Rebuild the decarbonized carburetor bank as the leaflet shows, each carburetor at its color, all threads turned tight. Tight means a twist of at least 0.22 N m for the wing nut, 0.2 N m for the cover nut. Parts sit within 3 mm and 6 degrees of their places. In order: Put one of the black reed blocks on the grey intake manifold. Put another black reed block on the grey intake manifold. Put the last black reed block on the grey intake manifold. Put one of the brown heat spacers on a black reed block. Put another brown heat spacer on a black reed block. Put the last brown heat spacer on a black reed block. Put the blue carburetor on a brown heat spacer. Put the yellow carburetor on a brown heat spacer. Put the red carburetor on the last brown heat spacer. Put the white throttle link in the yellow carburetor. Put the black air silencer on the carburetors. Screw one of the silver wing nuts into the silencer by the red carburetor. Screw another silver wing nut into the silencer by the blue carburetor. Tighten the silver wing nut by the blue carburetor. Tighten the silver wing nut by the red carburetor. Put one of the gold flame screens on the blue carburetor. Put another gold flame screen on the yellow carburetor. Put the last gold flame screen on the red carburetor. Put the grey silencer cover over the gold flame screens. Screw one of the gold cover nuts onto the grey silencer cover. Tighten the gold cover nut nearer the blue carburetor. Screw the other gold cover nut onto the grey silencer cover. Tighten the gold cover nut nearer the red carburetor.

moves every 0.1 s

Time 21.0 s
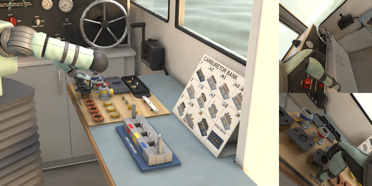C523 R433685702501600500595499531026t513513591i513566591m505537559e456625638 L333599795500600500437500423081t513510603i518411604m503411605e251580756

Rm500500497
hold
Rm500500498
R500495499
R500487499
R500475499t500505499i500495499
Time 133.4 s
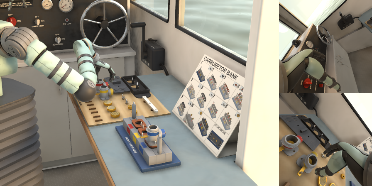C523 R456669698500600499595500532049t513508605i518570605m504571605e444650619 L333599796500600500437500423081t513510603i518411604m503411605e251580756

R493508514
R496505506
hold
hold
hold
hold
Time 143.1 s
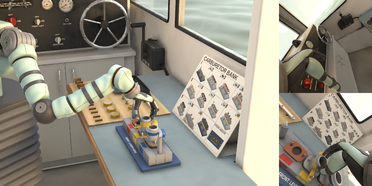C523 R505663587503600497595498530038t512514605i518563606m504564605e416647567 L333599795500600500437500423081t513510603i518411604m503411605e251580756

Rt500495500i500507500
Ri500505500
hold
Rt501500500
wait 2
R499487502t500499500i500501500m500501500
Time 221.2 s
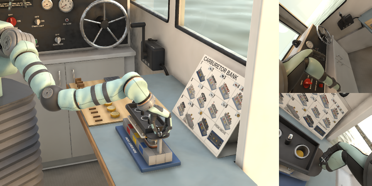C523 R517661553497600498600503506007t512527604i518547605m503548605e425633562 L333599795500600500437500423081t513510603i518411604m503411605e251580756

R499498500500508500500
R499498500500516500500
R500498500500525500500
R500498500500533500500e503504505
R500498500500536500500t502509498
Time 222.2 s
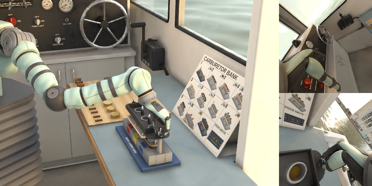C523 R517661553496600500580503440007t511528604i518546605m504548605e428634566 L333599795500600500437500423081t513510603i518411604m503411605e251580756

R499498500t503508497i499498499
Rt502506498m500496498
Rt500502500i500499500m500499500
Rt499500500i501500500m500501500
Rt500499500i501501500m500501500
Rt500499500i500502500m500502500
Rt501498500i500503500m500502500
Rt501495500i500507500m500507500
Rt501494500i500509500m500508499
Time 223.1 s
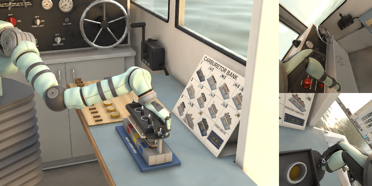C523 R517661553496600500580503441017t512523604i519552605m504554606e428634566 L333599795500600500437500423081t513510603i518411604m503411605e251580756

Ri499508500
Rm500503500
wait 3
Rt501500500
hold
hold
R499491500
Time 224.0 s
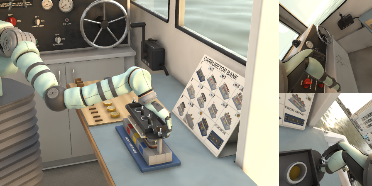C523 R517661553496600500580503441026t513520604i518558605m504559605e428634566 L333599795500600500437500423081t513510603i518411604m503411605e251580756

R499483500
R499479500
R499479500
R499486500
hold
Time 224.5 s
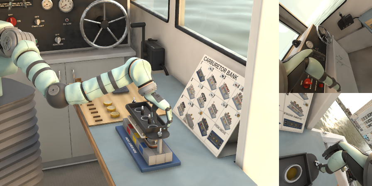C523 R517653553496600500580503441026t513520604i518558605m504559605e429631565 L333599795500600500437500423081t513510603i518411604m503411605e251580756

hold
hold
Rt503502500i500504501m500501500
Rt524513498i501520500m500510502
Rt540529488i503543492m500536501
Rt539544474i504550481m500551493
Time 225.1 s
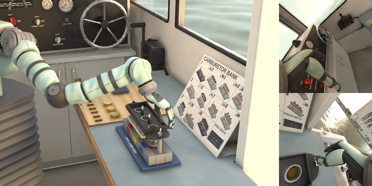C523 R517653553496600500580503441036t544537600i519589603m503581609e429631565 L333599795500600500437500423081t513510603i518411604m503411605e251580756

Rt518551463i503537480m500552482
Rt495543467i502519486m500532483
Rt490525480i501508493m500515489
Rt495509492i499500500m500504497
Rt498495504i495482514m500486508
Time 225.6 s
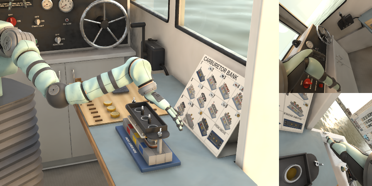C523 R517653553496600500580503441022t551585563i521616587m503623591e429631565 L333599795500600500437500423081t513510603i518411604m503411605e251580756

Rt494482511i492453523m500441512
Rt484470511i494433517m501418484
Rt474463502i498442506m502436465
Rt476470495i500466498m502470461
Rt482480494
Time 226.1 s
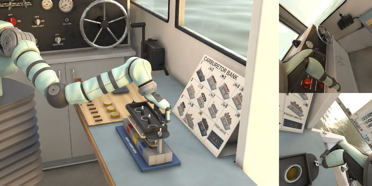C523 R517653553496600500580503441000t525545571i514544606m505538567e429631565 L333599795500600500437500423081t513510603i518411604m503411605e251580756

Rt492490497i500498499
Ri500497499
R498498499499498499500t499498498
R497497500499494498500t499499499
R497497501499490497500t499500499
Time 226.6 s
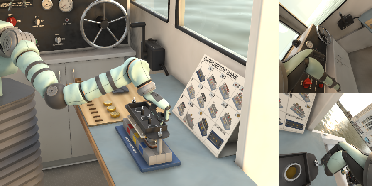C523 R517652553498600499584501446000t519537569i514540604m505536563e428632564 L333599795500600500437500423081t513510603i518411604m503411605e251580756

R496497501498487496500t499500499
R495497500498485495500i500501500
R495497500498484494500
R495498501499484494500
R495498501499484494500i500501501
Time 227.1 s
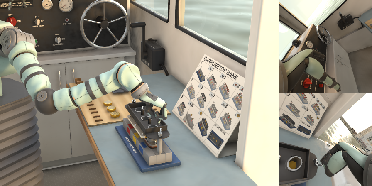C523 R515652554509600496596490473000t518536568i515538604m505536563e420635561 L333599795500600500437500423081t513510603i518411604m503411605e251580756

R495498500499484494500
R495499500500484494500
R496499500500483494500
R495501500500483494500
R495503500501484494500
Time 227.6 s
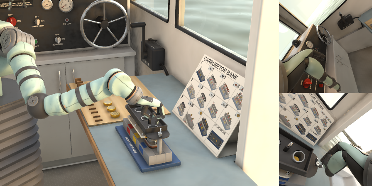C523 R513652554521598500598479504000t518537568i515540604m505536563e414638559 L333599795500600500437500423081t513510603i518411604m503411605e251580756

R496504500501485494500
R496506500501486495500
R497509500501487496500
R498512500501491497500
R498515500501495498500
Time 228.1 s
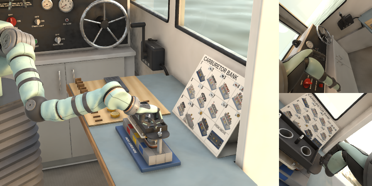C523 R512658554528596507592471524000t518537568i515540604m505536563e411642560 L333599795500600500437500423081t513510603i518411604m503411605e251580756

R499512500
hold
hold
hold
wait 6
R506499505
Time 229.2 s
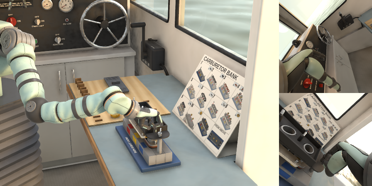C523 R512660554529596508592470525000t518537568i515540604m505536563e411643561 L333599795500600500437500423081t513510603i518411604m503411605e251580756

R514499509
R518499503
R517499495
R512498487i499503501
R505499481i499504502
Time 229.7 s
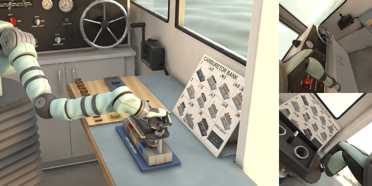C523 R520661553528596508592470525000t518537568i515537603m505536563e419640563 L333599795500600500437500423081t513510603i518411604m503411605e251580756

R495499481
R486499485
R481499493
R480498503e482511497
R484498512
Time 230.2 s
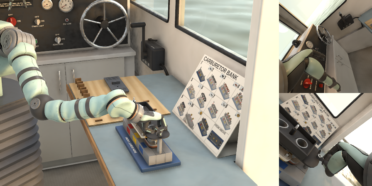C523 R514661548529595508592470525000t518537568i514543605m505536563e414641561 L333599795500600500437500423081t513510603i518411604m503411605e251580756

R491499518
R501499519i500498500
R511499517
R517499509
R519499499
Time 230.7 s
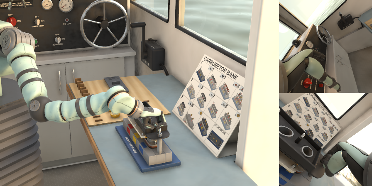C523 R516661556529596508592470525000t518537568i515536603m505536563e415643563 L332599795500600500436500423081t513510603i518411604m503411605e251580756

R515500489i499505502
R508499483
R498499481i499505502
R488499483
R482498491
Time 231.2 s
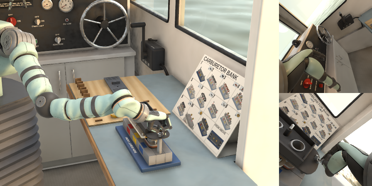C523 R518661549529596508592470525000t518537568i514543606m505536563e419639562 L333599795500600500437500423081t513510603i518411604m503411605e251580756

R479498500
R483499510
R489499517i500497499
R499499521i500497499
R509498520i500497499e508504507
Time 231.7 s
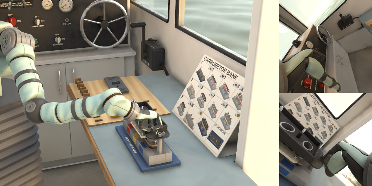C523 R512661553529595508592470525000t518537568i514540604m505536563e411643561 L333599794500600501436501423081t513510603i518411604m503411605e251580756

R516498513
R519499502i500501500
R516499491i500501500
R511499484i499504501
R501499481i499506502
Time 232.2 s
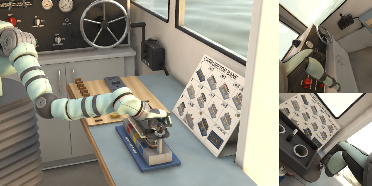C523 R520661553528596508592471525000t518536568i515536603m505536563e420640564 L333599795500600500437500423081t513510603i518411604m503411605e251580756

R491499482i499506502
R483499488i499502501
R479499497i499502501
R481499507
R486499515
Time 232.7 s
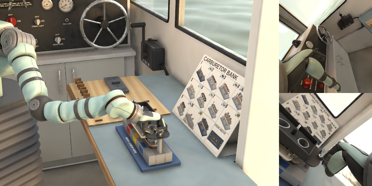C523 R513661549529595508592470525000t518537568i514544606m505536563e413642561 L333599795500600500437500423081t513510603i518411604m503411605e251580756

R496499520i500497499
R506498520i500498499
R514498515
R518499505i500501500
R517499494
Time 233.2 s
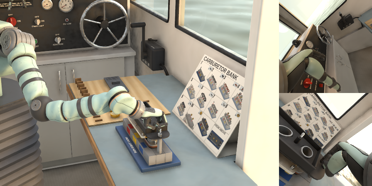C523 R517661556528596508592470525000t518536568i515536603m505536563e416643563 L333599795500600500437500423081t513510603i518411604m503411605e251580756

R512499486
R503499481i499504501
R494499481i499505502
R485499486i499503501
R479499494i499505501e483509496
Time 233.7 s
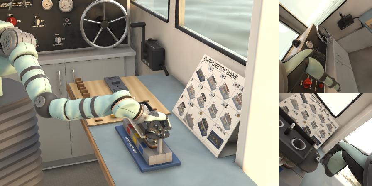C523 R518662548529596508592470525000t518537568i514542605m505536563e418640562 L333599795500600500437500423081t513510603i518411604m503411605e251580756

R480499505i500501500
R484499513i500501500
R492498517i500497499
R500498522
R507498522i501496499
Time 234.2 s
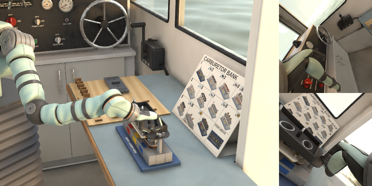C523 R512662552529595508592470524000t518537568i514543605m505536563e411644562 L333598793500600501436501423081t513510603i518411604m503411605e251580756

R511498516i500497500
R513500507
R513501499i500499500
R511500495i500502501
R509500492i499505502
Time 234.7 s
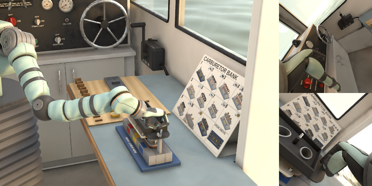C523 R518661556528596508592470525000t518536568i515535603m505536563e417643564 L333599795500600500437500423081t513510603i518411604m503411605e251580756

R507500490
R505500490i498507503
R504500491i499506502
Ri498507502
hold
